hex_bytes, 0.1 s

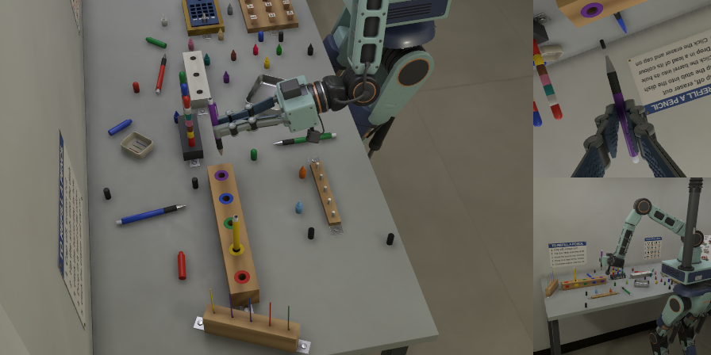R -84 952 955, -96 21 -19, 18 -8 -98, 12. Base. Camera 1921, 0 76 65, 100 0 0

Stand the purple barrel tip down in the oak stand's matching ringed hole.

8B180D8128027AB7B0FFF800800800
